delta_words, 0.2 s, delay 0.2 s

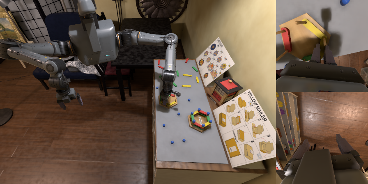R -441 733 556, 0 100 0, -96 0 -28, 94. L 181 966 737, 0 100 0, -51 0 -86, 17. Base. Camera 1011, -3 75 66, 100 4 0

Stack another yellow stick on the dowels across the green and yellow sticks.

L open 12 B500500500
